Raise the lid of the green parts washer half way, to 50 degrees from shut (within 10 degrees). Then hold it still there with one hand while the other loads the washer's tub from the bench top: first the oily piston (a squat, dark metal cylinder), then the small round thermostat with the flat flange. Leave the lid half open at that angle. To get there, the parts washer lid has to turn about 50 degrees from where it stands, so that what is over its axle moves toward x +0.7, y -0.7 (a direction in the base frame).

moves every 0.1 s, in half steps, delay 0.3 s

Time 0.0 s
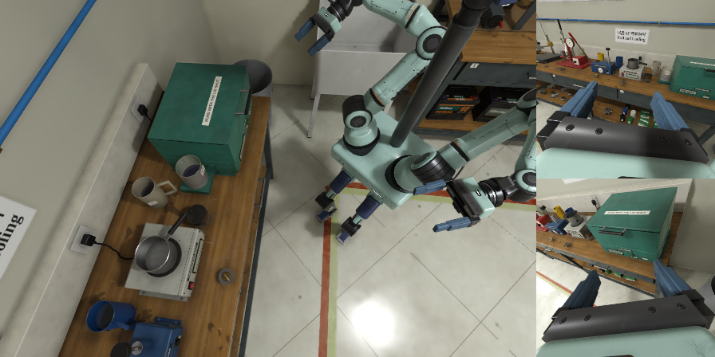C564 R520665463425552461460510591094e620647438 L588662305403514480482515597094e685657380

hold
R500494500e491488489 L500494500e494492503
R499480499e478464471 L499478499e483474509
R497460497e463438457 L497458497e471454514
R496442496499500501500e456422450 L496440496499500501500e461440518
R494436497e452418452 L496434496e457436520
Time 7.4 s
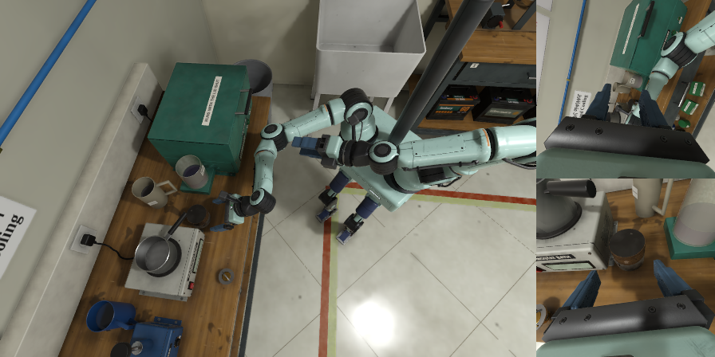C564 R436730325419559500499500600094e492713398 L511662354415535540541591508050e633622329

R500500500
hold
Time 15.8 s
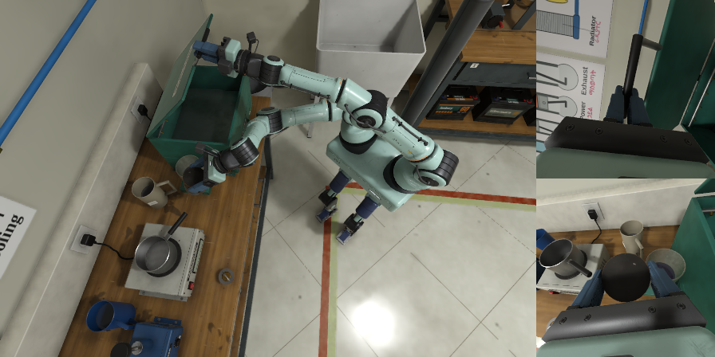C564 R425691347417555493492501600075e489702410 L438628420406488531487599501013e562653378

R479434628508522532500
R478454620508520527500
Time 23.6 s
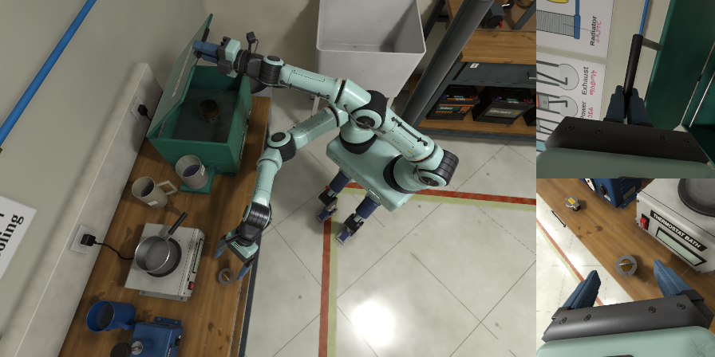C564 R454725280455574450426500567094e499701379 L438628420406487531487599502013e562653378

R490522488501500499482
R479546478
R471570467
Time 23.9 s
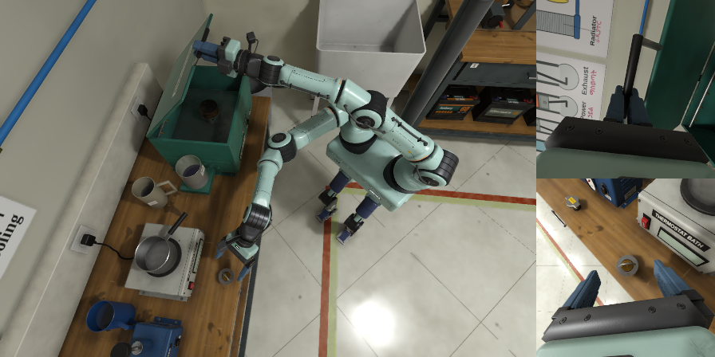C564 R454725279455574450426500567094e500701378 L438628420406487531487599502013e562653377

R468578461501498501500
R469572466
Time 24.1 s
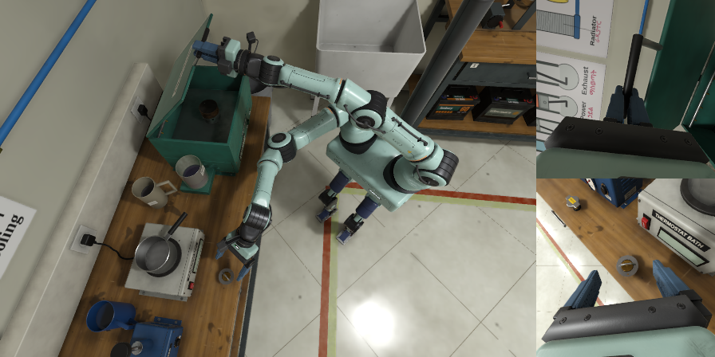C564 R454726279455574450426500567076e500701378 L438628420406487531487599502013e562653377

R476558472
R484536482
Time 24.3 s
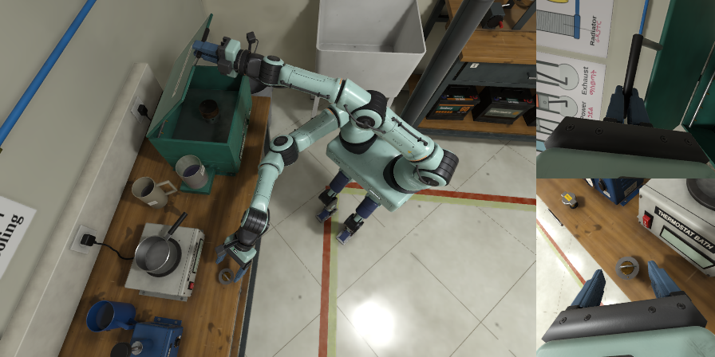C564 R452729277455575451426500567076e502702375 L438628420406487531487599502013e562653378

R491518492
hold
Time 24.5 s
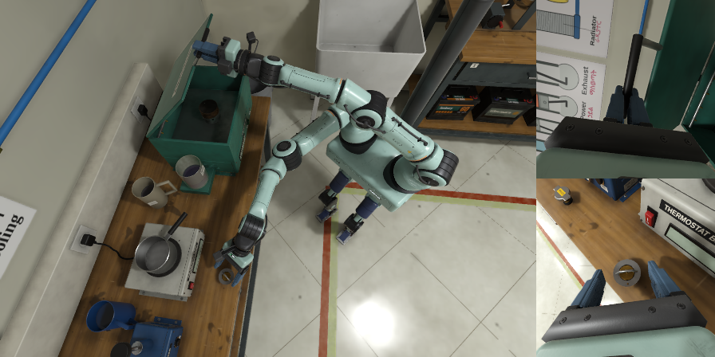C564 R450735275456575451426500567076e505703371 L438628420406487531487599502013e562653378

hold
hold
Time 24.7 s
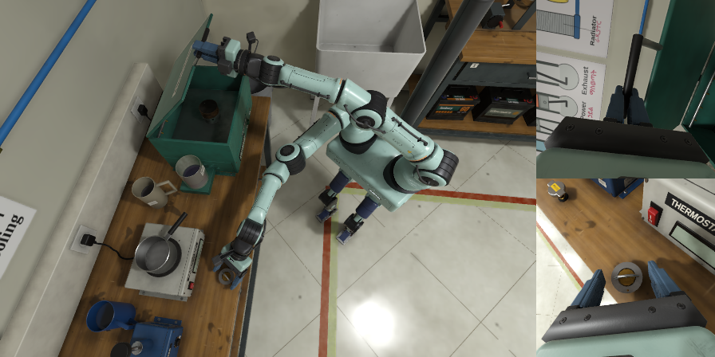C564 R448740272456575451426500567076e508704367 L438628420406487531487599502013e562653378

R500500500500500500460
R500500500500500500460
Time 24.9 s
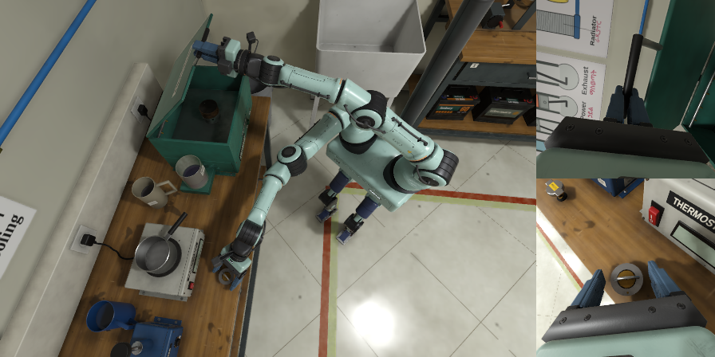C564 R447741272455575451426500567076e508704367 L438628420406487531487599502013e562653378

R500500500500500500460
R500500500500500500490
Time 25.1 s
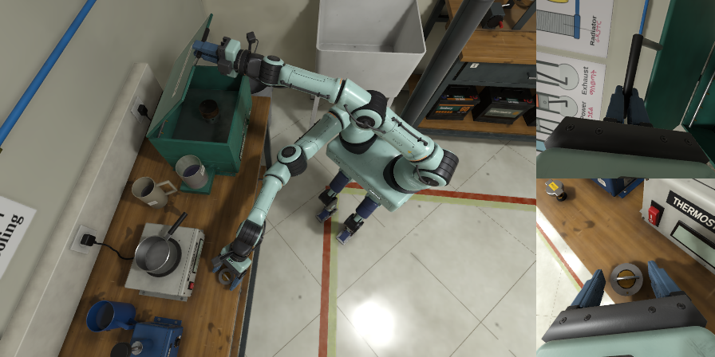C564 R447741272455575451426499567076e508704367 L438628420406487531487599502013e562653378

R500500500500500500490
R500500500500500500490
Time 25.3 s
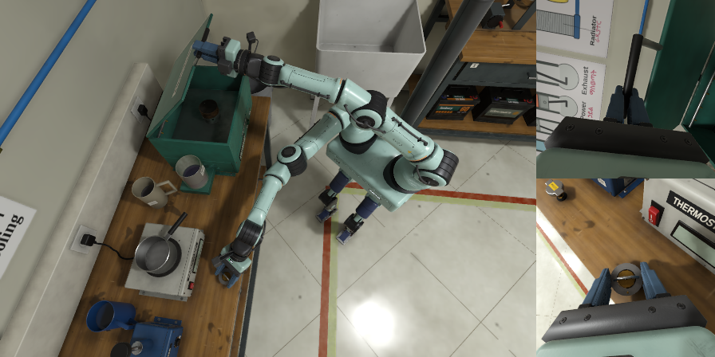C564 R447741272455575451426499567051e508704367 L438628420406487531487599502013e562653378

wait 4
R497474506500502500500
R492446514499506501500
R484416537493512504500
R477402563490518507500e443488575
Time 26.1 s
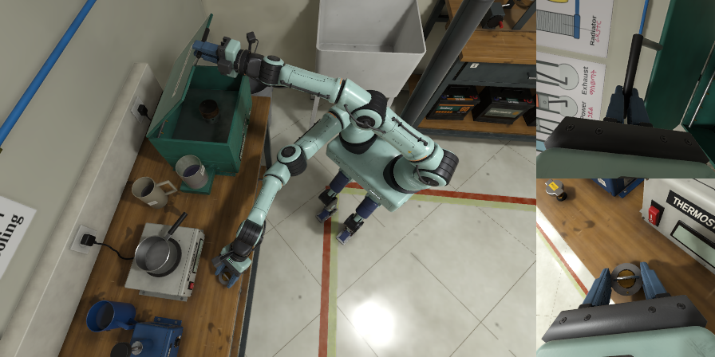C564 R447741272455575451426499567051e508704367 L438628420406487531487599502013e562653378

R469400589488522513500
R464402603486524515500
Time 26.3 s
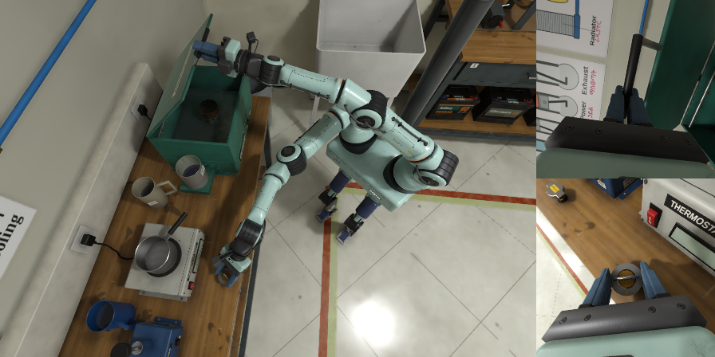C564 R447739272455575451426499567051e508703367 L438628420406487531487599502013e562653378

R460406613485526519500
R460412619485526519500
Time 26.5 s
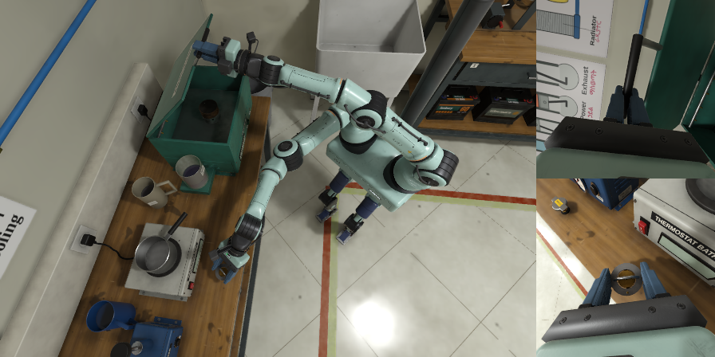C564 R445731276451573451429500570051e504701372 L438628420406487531487599502013e562653378

R461414623485524522500e457494616
R462416626484522523500
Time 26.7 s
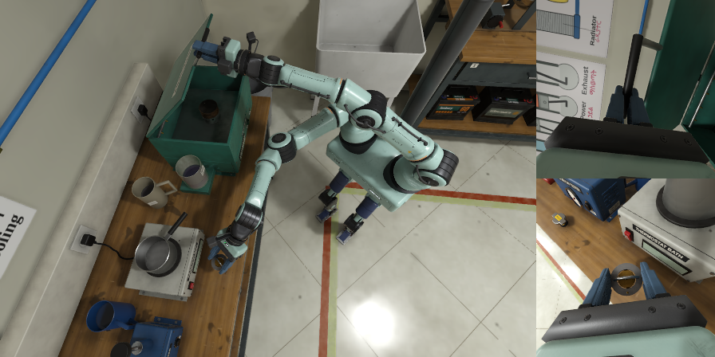C564 R443723284446569452433500575051e498701381 L438628420406487531487599502013e562653378

R462420626484518523500
R462422629484516526500
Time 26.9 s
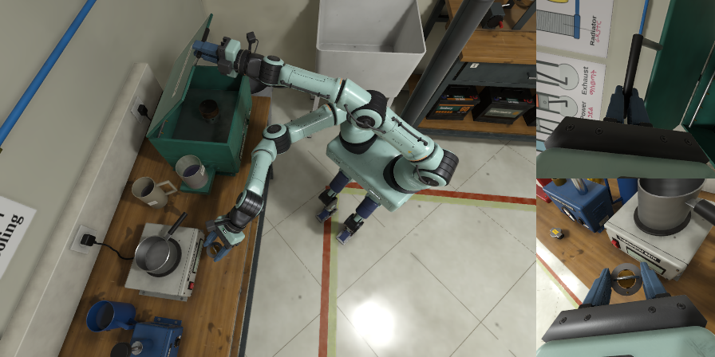C564 R440716293439564453439500579051e494700390 L438628420406487531487599502013e562653378

R462424629485514525500
R463426630487512526500e492500619
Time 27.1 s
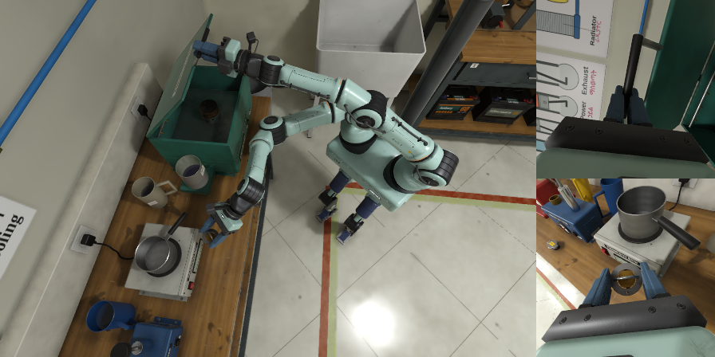C564 R438711300434560454443499582051e491699399 L438628420406487531487599502013e562653378

R465430631487510526500
R465432631487508526500
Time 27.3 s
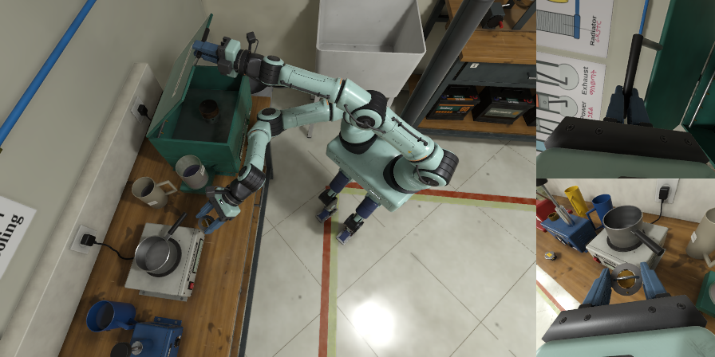C564 R434704312427552455448500585051e489699408 L438628420406487531487599502013e562653378

R466434633488506524500
R466438633489502523500
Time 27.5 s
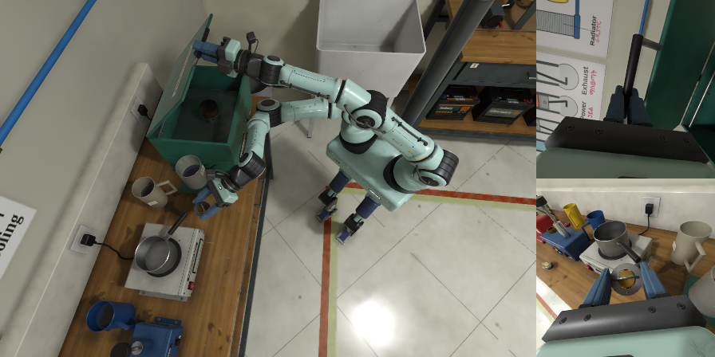C564 R431698323422545456451499587051e488698417 L438628420406487531487599502013e562653378

R467444634491500519500e526510618
R469450635492498517500
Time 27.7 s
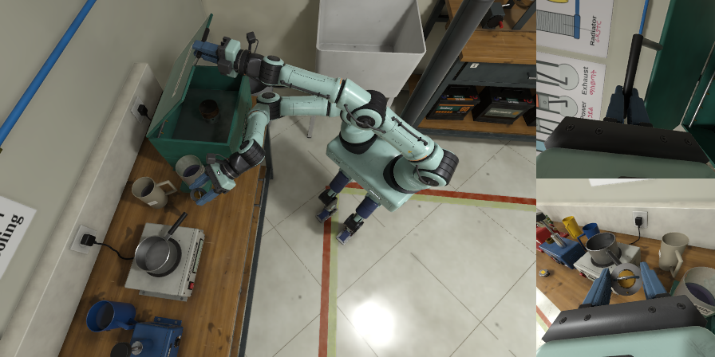C564 R428692333418537457453499588051e488699427 L438628420406487531487599502013e562653378

R472456638493498513500
R472464638493496510500
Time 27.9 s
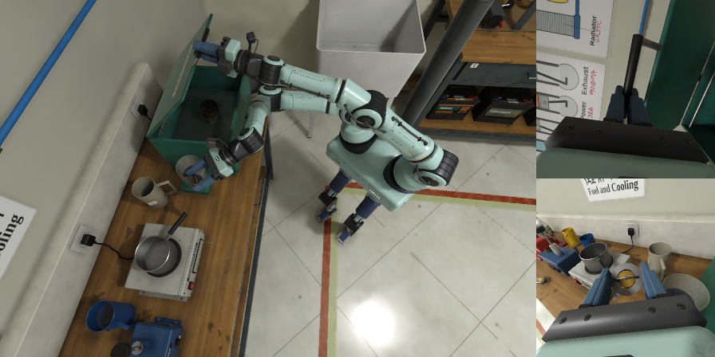C564 R426687343415531457454499589051e489699436 L438628420406487531487599502013e562653378

R476476634
R478490620496496502500
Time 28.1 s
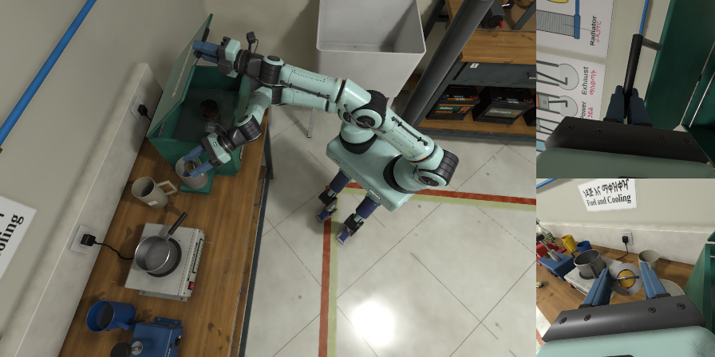C564 R423683354414526456454499589051e492700445 L438628420406487531487599502013e562653378

R486496583
R493500546
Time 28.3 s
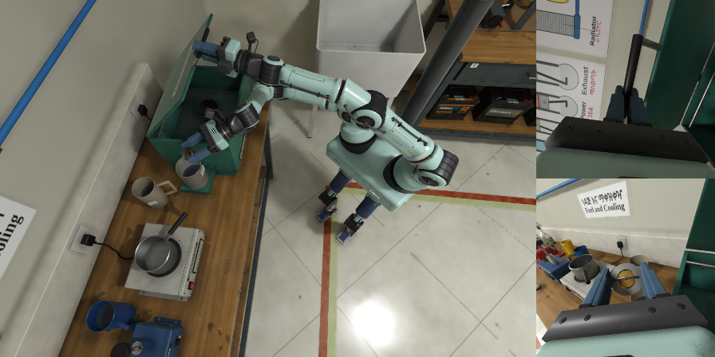C564 R421680365414522454453499588051e495700454 L438628420406487531487599502013e562653377

hold
hold
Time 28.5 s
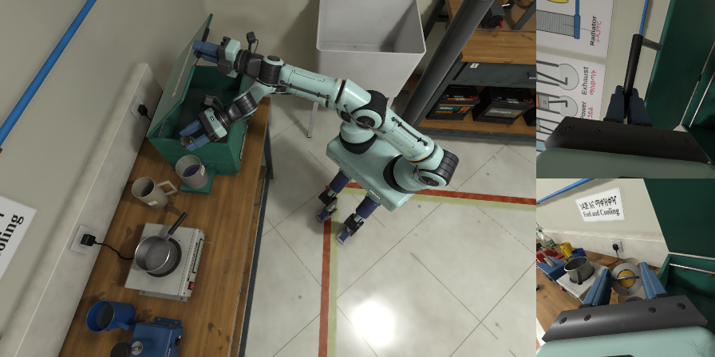C564 R419678375414521453452500588051e499701462 L438628420406487531487599502013e562653377

hold
R495508526503496500500e513508518
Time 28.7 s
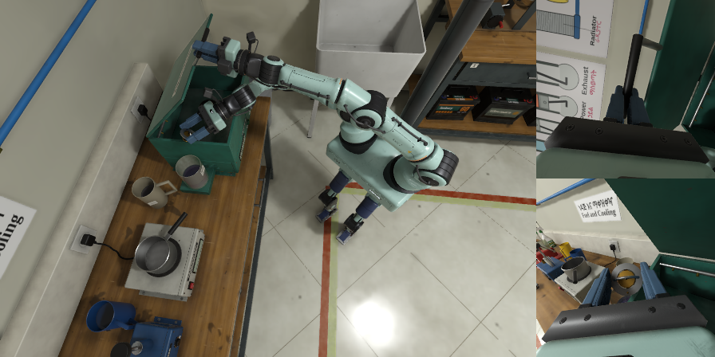C564 R419678380414520452451500587051e502701466 L438628420406487531487599502013e562653377

R490518554506492497500e528506537
R487536578510490493500e540502551
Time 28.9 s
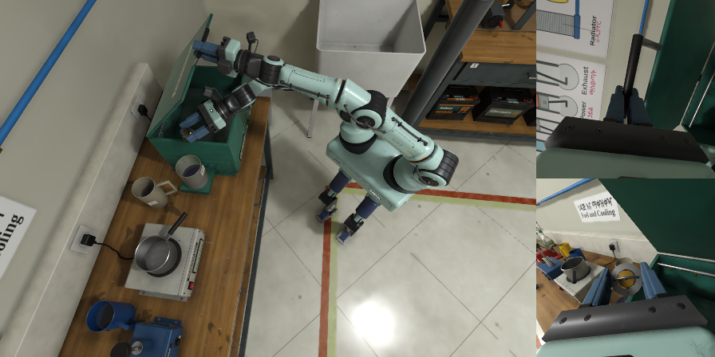C564 R419678381414521453452500587051e502701466 L438628420406487531487599502013e562653378

R486550585514490485500e541494552
R484566576518494478500
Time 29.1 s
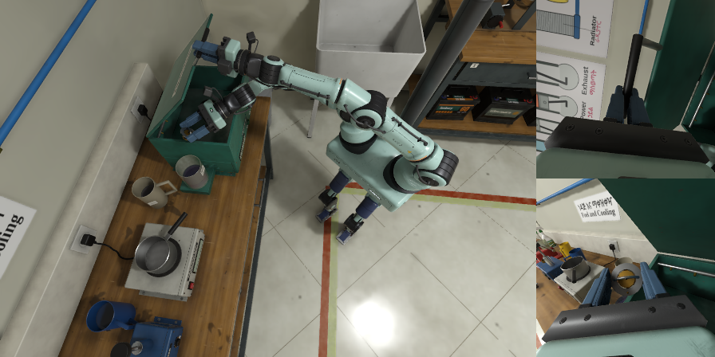C564 R418679382415521452451500587051e502701466 L438628420406487531487599502013e562653378

R484576564520500470500
R486584553522506465500
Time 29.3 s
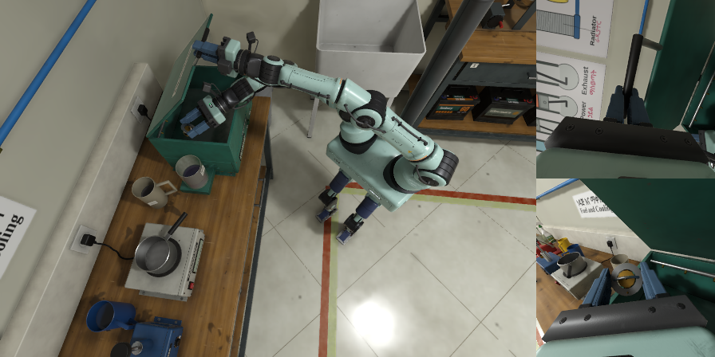C564 R417682389417524450448499586051e505702470 L438628420406487531487599502013e562653378

R490586546521510463500
R497576535520514464500
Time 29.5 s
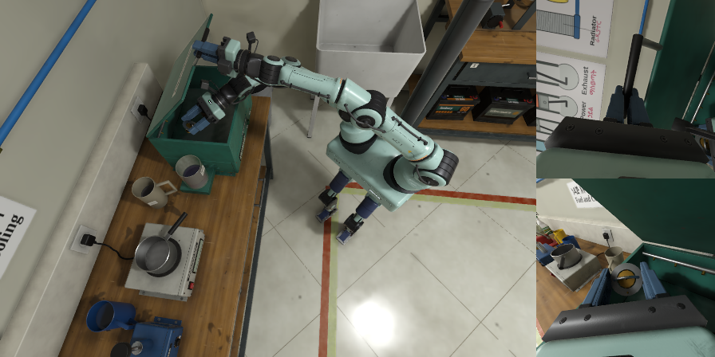C564 R416687395419531450447497585051e508701474 L438628420406487531487599502013e562653378

R502558524519516463500
R505542513517516464500
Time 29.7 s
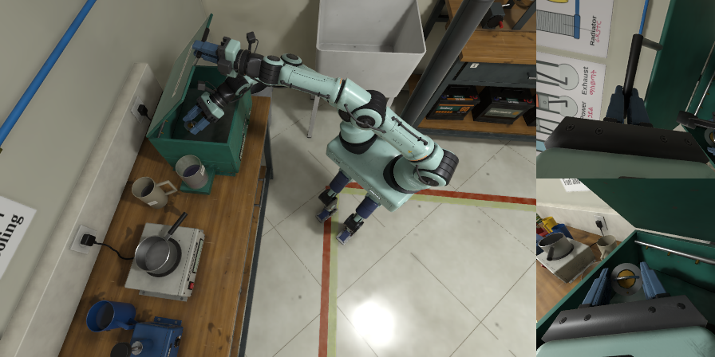C564 R415692398421539452447498585051e509699475 L438628420406487531487599502013e562653378

R507534504516516463500e475460465
R507538501515514467500e476474467
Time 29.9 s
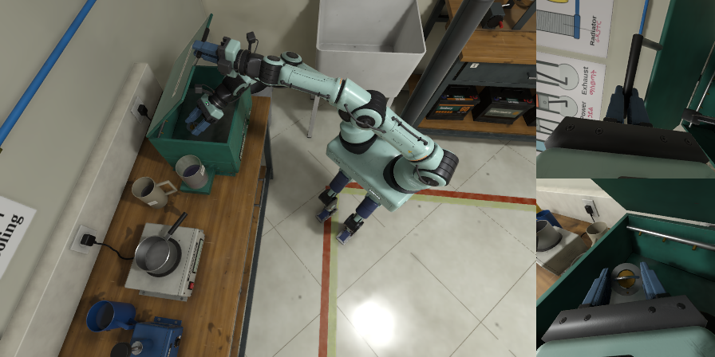C564 R415700402425551458451498587051e509696475 L438628420406487531487599502013e562653378

R507548498512514473500
R504562498509510478500
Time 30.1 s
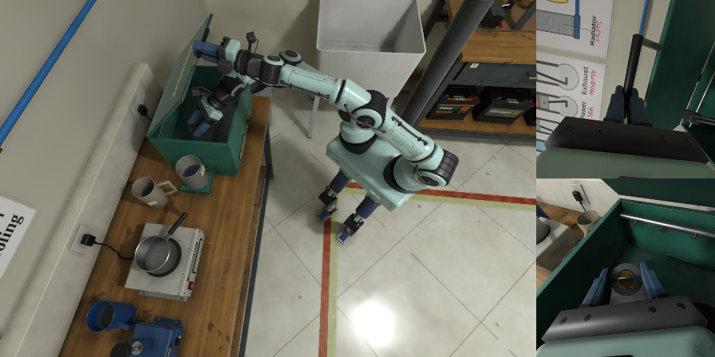C564 R415703403429560464454499589051e508693474 L438628420406487531487599502013e562653378

R501570499
R500564500503504491500
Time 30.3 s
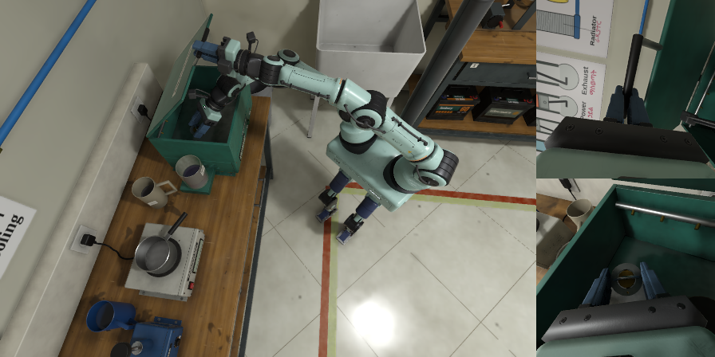C564 R416706403433568469458500591051e506690471 L438628420406487531487599502013e562653378

R500550500501502496500
R500530500
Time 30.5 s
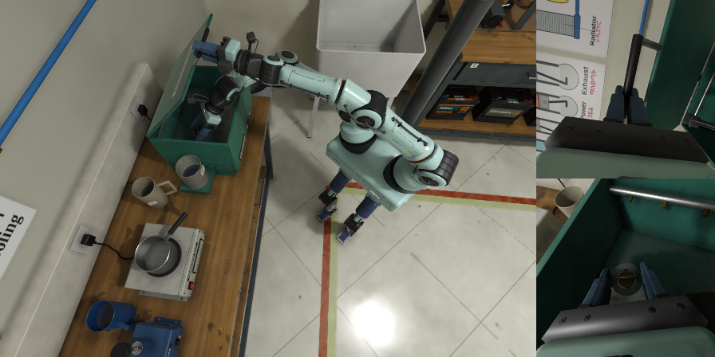C564 R416711402437573473461500592051e504690469 L438628420406487531487599502013e562653378

hold
hold
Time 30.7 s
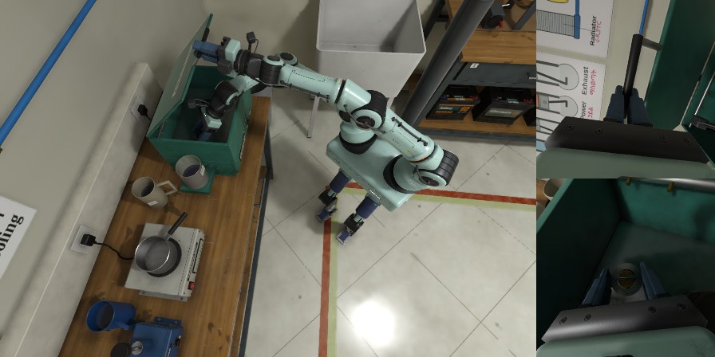C564 R416716402438574474461500592051e504691468 L438628420406487531487599502013e562653377

hold
hold
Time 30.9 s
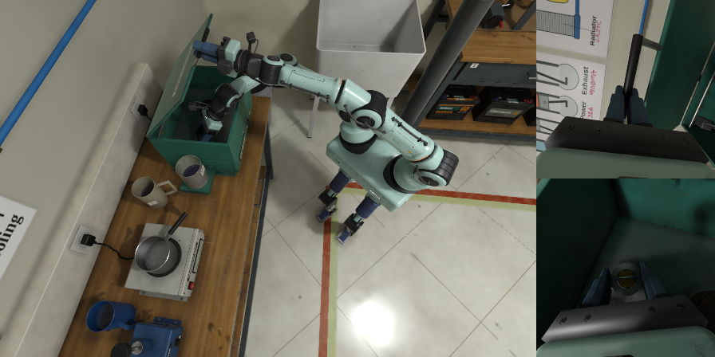C564 R416718402438575475462500592051e504693468 L438628420406487531487599502013e562653377

R501500499500500500517
hold
hold
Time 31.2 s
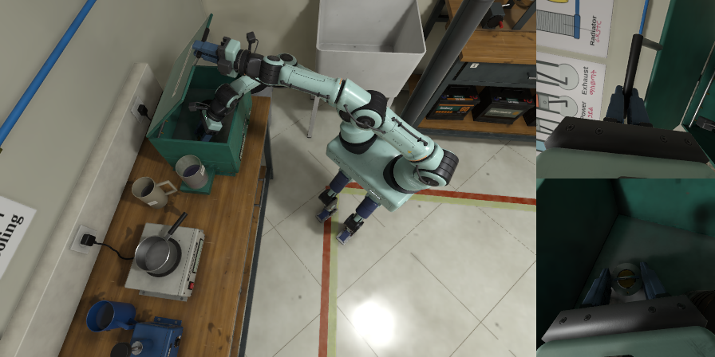C564 R416719402438575475462500592051e504693468 L438628420406487531487599502013e562653377

hold
R499490499
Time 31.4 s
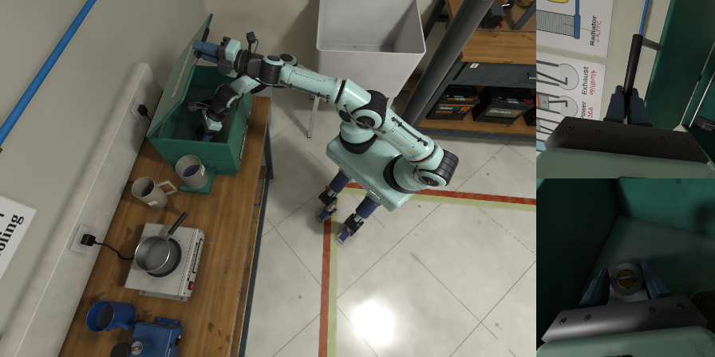C564 R416719402438575475462500592057e504693469 L438628420406487531487599502013e562653377

R499474499500502503500
R499454499497502509500
R496442502496506513500e506486505
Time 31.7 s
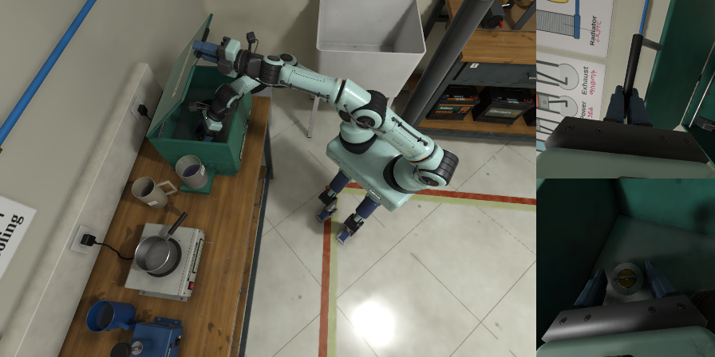C564 R416719402438575475462500592068e504693469 L438628420406487531487599502013e562653377

R495432509489506520500 Le497510509
R495422517487510529500
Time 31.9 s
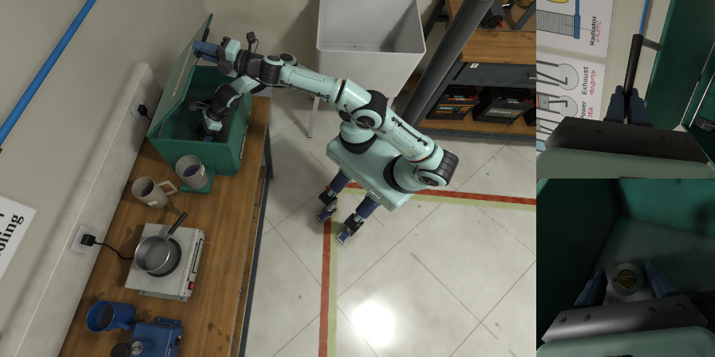C564 R416718402438574475462500592068e504692468 L438628420406487531487599502013e562653377

R499416527484508534500
R510412536484506537500
